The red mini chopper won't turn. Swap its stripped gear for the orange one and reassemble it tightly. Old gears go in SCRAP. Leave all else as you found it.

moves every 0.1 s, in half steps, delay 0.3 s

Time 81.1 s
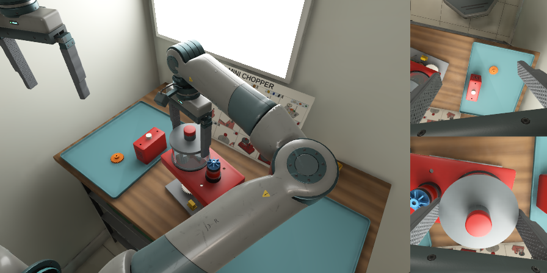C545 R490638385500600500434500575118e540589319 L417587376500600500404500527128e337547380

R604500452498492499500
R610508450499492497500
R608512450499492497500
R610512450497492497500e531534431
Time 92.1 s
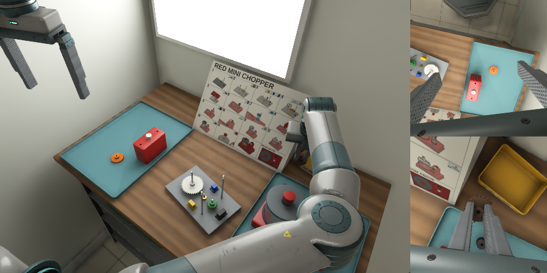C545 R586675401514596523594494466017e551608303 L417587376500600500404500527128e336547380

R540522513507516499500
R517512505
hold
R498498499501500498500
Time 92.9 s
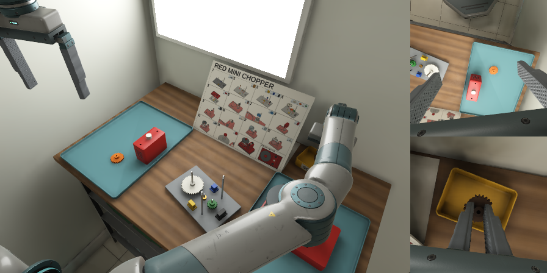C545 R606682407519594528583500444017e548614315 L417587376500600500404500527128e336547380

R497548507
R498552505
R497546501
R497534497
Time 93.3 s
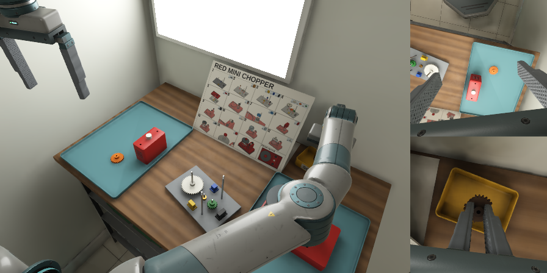C545 R606684408519594528583500444017e547616316 L417587375500600500404500527128e336547380

R497518497
hold
hold
R496498498
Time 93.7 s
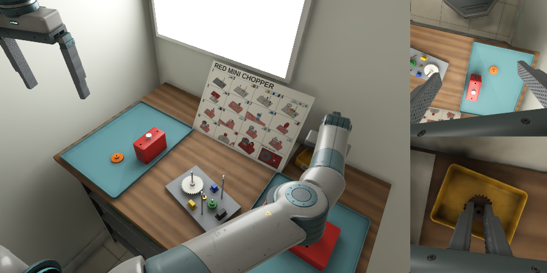C545 R606692409519594528583500444017e547620318 L417587376500600500404500527128e336547380

hold
hold
R497496497502500501515
hold
hold
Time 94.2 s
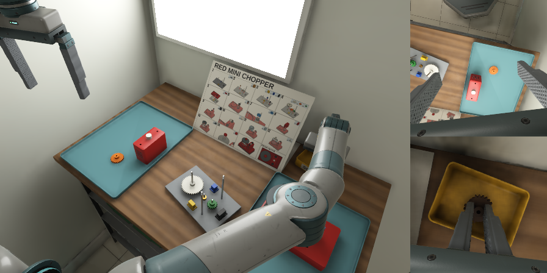C545 R606694409519594528583500444017e547620318 L417587376500600500404500527128e336547380

hold
R496480498
R496454498
R496418498
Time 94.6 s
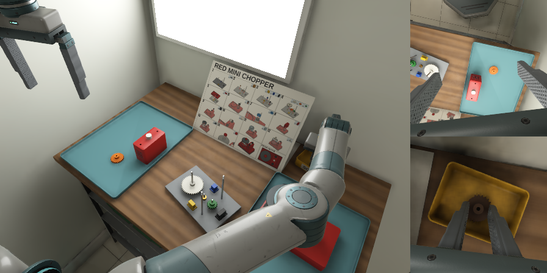C545 R606694408519594529583501444032e547621317 L417587376500600500404500527128e336547380

R496386498
R483372499498498499500
R461376500496494498500
R428398501494490499500e498440486
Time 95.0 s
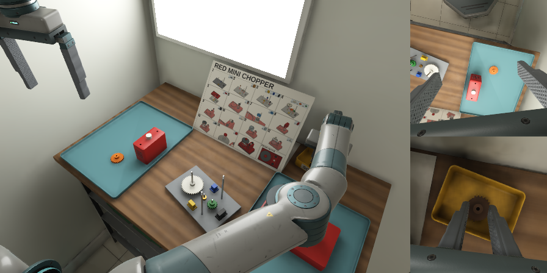C545 R606688408519594529583501444032e547618317 L417587376500600500404500527128e336547380

R396426502492488499500
R372452502491486500500
R360474504491484500500
R356488504491482500500
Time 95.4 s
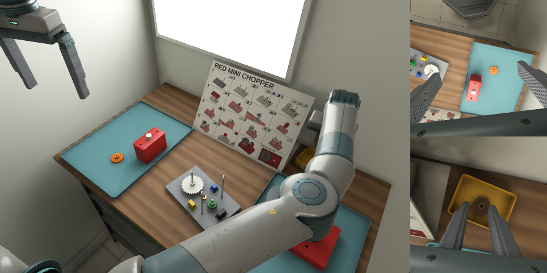C545 R601669409519594528585499447032e547608315 L417587376500600500404500527128e336547380

R353498505491482500500
R351502506490482502500
R351506506490482502500
R351506506490482502500e484484530
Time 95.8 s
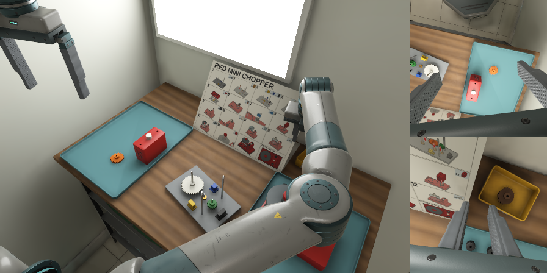C545 R580663410517595525589496454032e548602310 L417587376500600500404500527128e336547380

R351506506490480502500
R352506504490482502500
R352506504490482502500
R353506505490482502500
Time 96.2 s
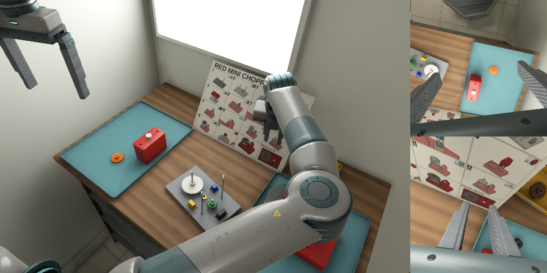C545 R556664411515596522593494464032e547600311 L417587376500600500404500527128e336547380

R353506507490480502500e466484557
R355506506490480502500
R353504505492482503500
R353504505492482503500
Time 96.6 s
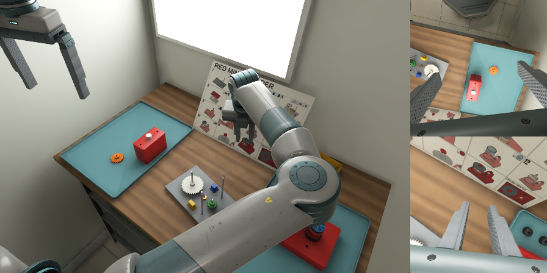C545 R532665413512598518596493474032e544598317 L417587376500600500404500527128e337547380

R353506505492482503500
R353506505492482503500e443488573
R354504507493482501500e436484574
R353504507492480503500
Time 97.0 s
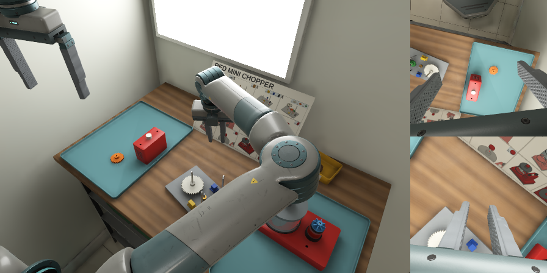C545 R508666414509598515599493485032e537595327 L417587376500600500404500527128e337547380

R353504505492480503500
R355504506492482503500
R355506506492482503500
R355506506494482504500
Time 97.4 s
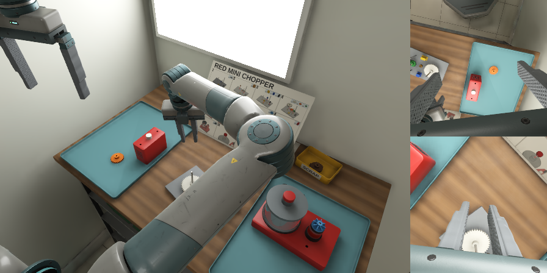C545 R484667416507599511600493496032e528592339 L417587376500600500404500527128e337547380

R353506505494482504500e410500569
R356506504494480504500
R355510506494480504500
R358518505494482504500
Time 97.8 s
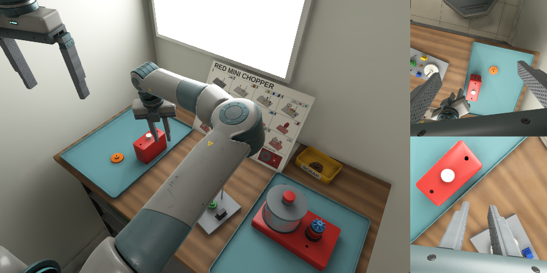C545 R460669417505600507600495507032e515592351 L417587376500600500404500527128e337547380

R358528505494482504500
R371542504494484504500
R389560503496486505500
R419568501498490504500
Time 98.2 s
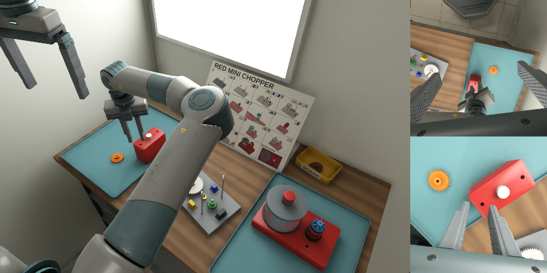C545 R436670418502600503598497518032e499593362 L417587376500600500404500527128e337547380

R452564500
R478548499
hold
R499510497
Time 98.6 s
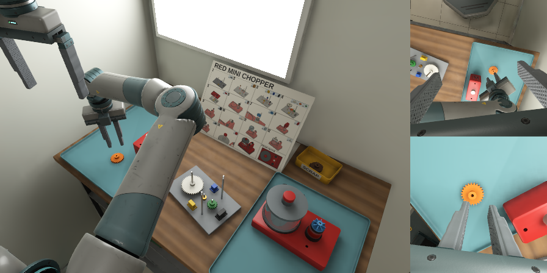C545 R418678419501600500597499526032e485599370 L416587376500600500404500527128e337547380

hold
R501500498500498500500
hold
hold
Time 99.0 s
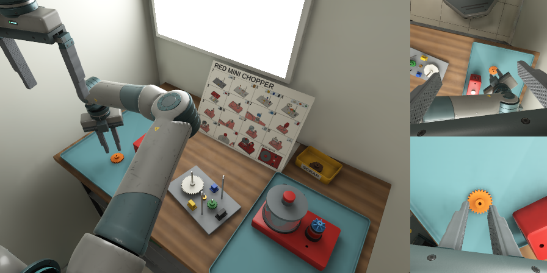C545 R414686420500600500596500527032e483603372 L417587376500600500404500527128e337547380

hold
hold
hold
hold
R503498497
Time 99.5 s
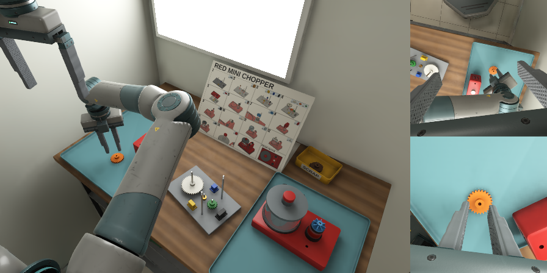C545 R414686420500600500596500528032e483603372 L417587376500600500404500527128e337547380

hold
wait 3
R501522498500502500500
R501546498
R501558498
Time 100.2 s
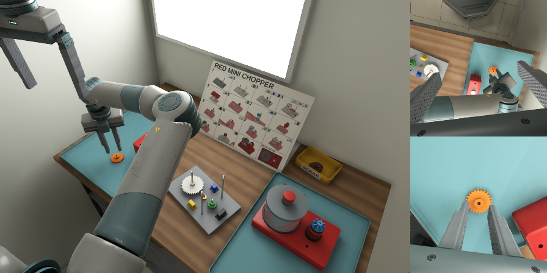C545 R414686419500600500596500528032e483603372 L417587376500600500404500527128e337547380

R500552500
R501532498e496520505
R499516497e497506501
hold
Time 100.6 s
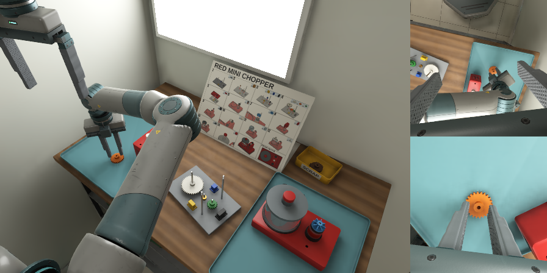C545 R414692420500600500596500527032e483607372 L417587376500600500404500527128e337547380

R499498497
hold
hold
R501498498500500500476
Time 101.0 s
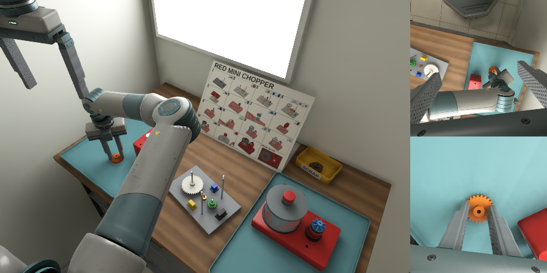C545 R414696420500600500596500527032e482608373 L417587376500600500404500527128e337547380

hold
hold
hold
R501486498
R501462498
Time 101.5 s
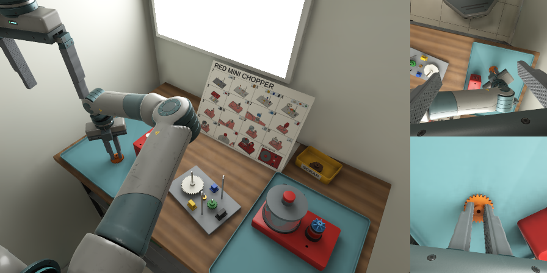C545 R414696420500600500596500527017e482608373 L417587376500600500404500527128e337547380

R501436498
R499418497
R508408492500498500500
R524400485500496500500
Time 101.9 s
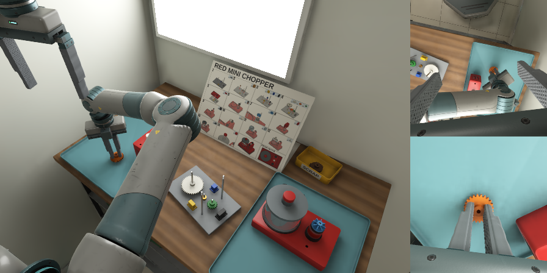C545 R414693420500600500596500527016e483607373 L417587376500600500404500527128e337547380

R551404470499492502500
R582418453497488501500
R606440440497484501500
R621458434498482499500
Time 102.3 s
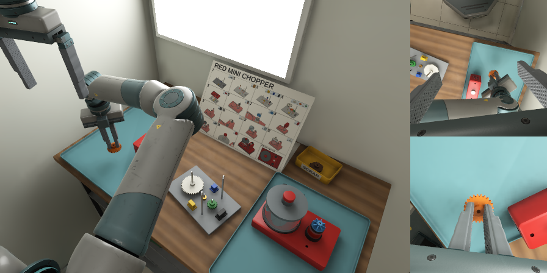C545 R416678418500600501596500529016e485599370 L416587376500600500404500527128e337547380

R628474430498482499500e616486427
R628484430498482499500
R628490430498480499500
R628494428498480499500
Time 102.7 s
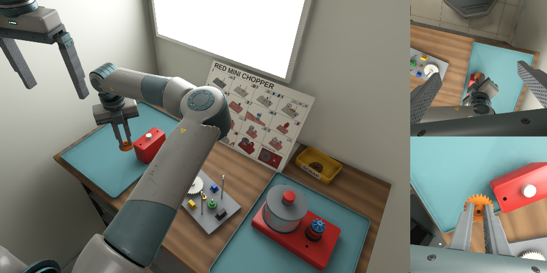C545 R434668409499600500593501537016e500593361 L417587376500600500404500527128e337547380

R628496428498480499500
R628496428498480499500
R628496428498480499500e593516395
R628498430500482500500
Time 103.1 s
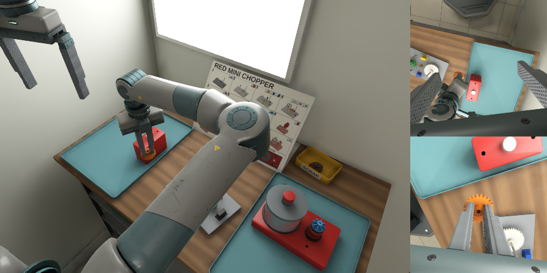C545 R455666398499600500588501547016e520593347 L417587376500600500404500527128e337547380

R628504430498482499500
R626514429498482499500
R616532436499482497500
R600552442499484497500e549542410
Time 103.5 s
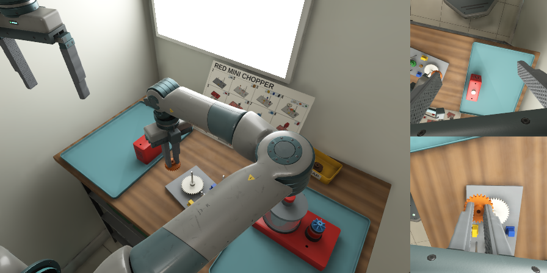C545 R477666386499600500582501557016e536595329 L417587376500600500404500527128e337547380

R574562456499488497500
R543560473
R518546488
R504526495
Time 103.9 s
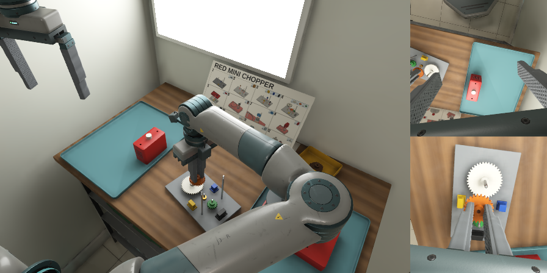C545 R494671377499600500577501564016e548602311 L417587375500600500404500527128e337547380

hold
hold
hold
hold
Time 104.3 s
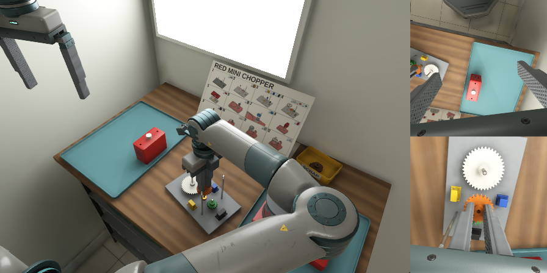C545 R500680374500600499575501566016e550607306 L417587376500600500404500527128e336547380

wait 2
R496498500
hold
R496498500
hold
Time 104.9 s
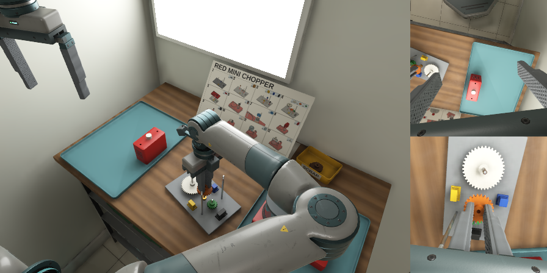C545 R500680373500600499575501566016e550607306 L417587376500600500404500527128e337547380

hold
hold
R496518498502500501500
R496538498
R496546498
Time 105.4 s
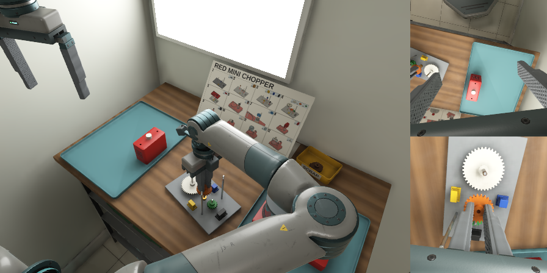C545 R500680374500600499575501566016e550607306 L417587376500600500404500527128e337547380

R498540499
R496536498
R496534498
R496524498
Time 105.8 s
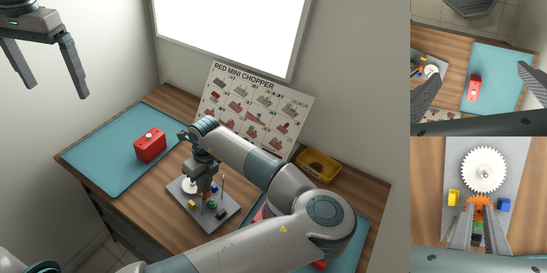C545 R500685374499600500575500566016e551609306 L417587376500600500404500527128e337547380

hold
hold
hold
R498500499500500500515
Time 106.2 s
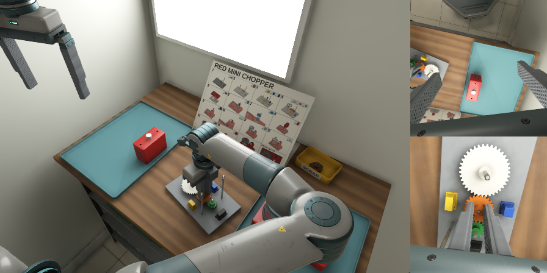C545 R500691374499600500575500566016e551612307 L417587376500600500404500527128e337547380

hold
hold
hold
R496480498
R496454498e499476497
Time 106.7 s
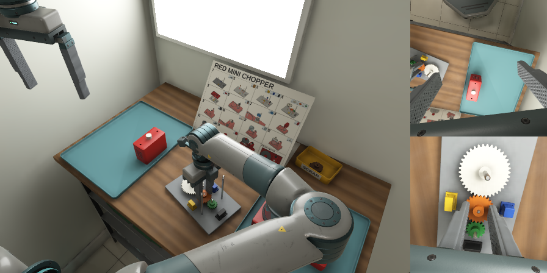C545 R500691374499600500575500566031e551612307 L417587376500600500404500527128e337547380

R498418499e499462493
R498388499e496452494
R502370496500496500500e496450489
R510364493500490500500e495450487
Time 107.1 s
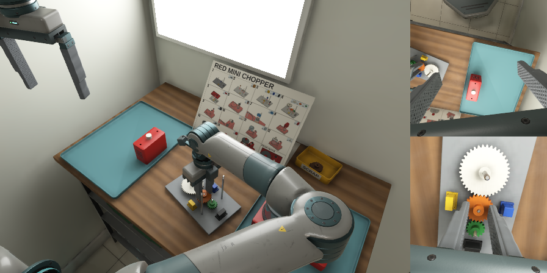C545 R499690374499600500575500566031e551611306 L417587376500600500404500527128e337547380

R533378486500470500540e502462470
R567402477500442500540e510482452
R597432469498418499540e518500436
R616460462499404497540
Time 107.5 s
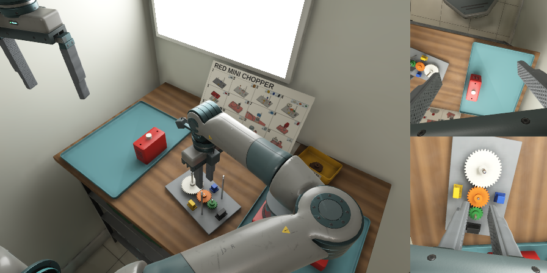C545 R500670374499600501574500568031e550603304 L417587376500600500404500527128e336547380

R621480460501398498540
R623494460501394498516
R623500460501394498500
R623504460499394497500
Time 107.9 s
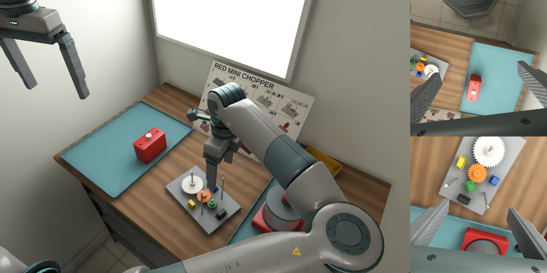C545 R514657369499600500542500591111e553602294 L417587376500600500404500527128e337547380

R621508460499396497500e508522447
R620508462501396498500e507518450
R616508462501400498500
R598506467502416496500
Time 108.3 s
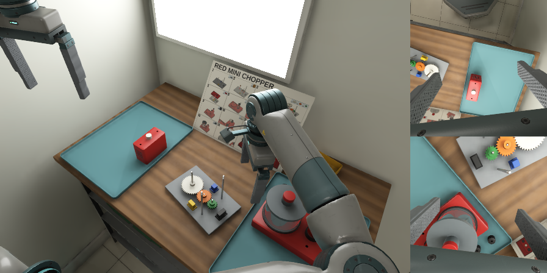C545 R535656363499600500482499598127e556607282 L417587376500600500404500527128e336547380

R575504474502436496500
R544502485500462496500
R518498493499480497500
R503498497
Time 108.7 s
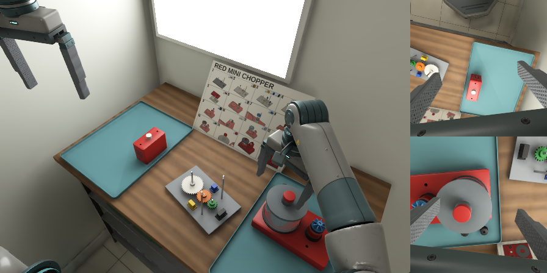C545 R552658357498600500436499577127e557611274 L417587376500600500404500527128e336547380

hold
hold
hold
R500522500501502498500
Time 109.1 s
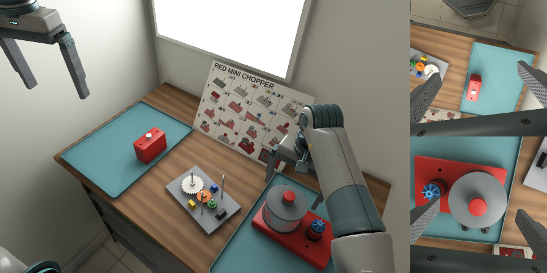C545 R560658355499600500420499560127e557611272 L417587376500600500404500527128e336547380

R500546500
R501570498
R501578498
R499570497
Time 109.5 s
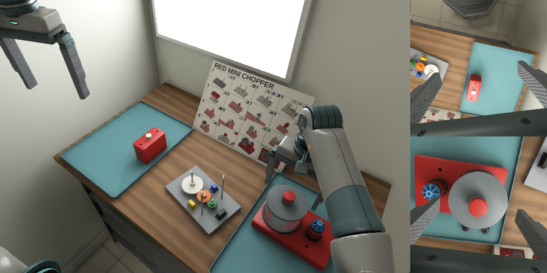C545 R560659355500600500420500560127e557612272 L417587376500600500404500527128e336547380

R498554499
R496530498
hold
hold
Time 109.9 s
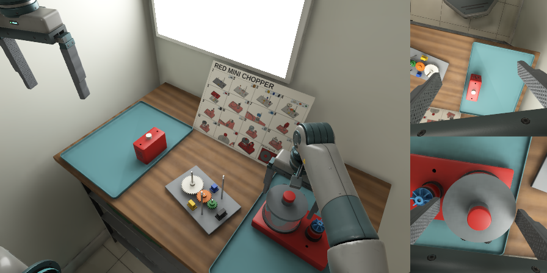C545 R561673355500600500421500561127e557615270 L417587376500600500404500527128e336547380

hold
hold
R498498499500500500479
hold
hold
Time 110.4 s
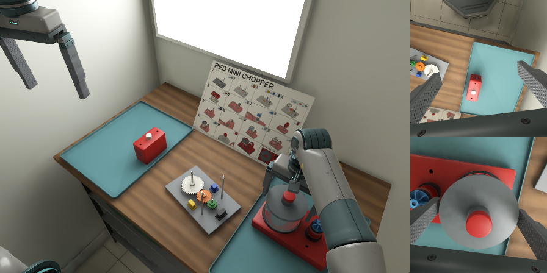C545 R561676355500600500421500561127e557616270 L417587376500600500404500527128e336547380

hold
R498486499
R498464499
R498440499
R496420498
R496408498e497470516
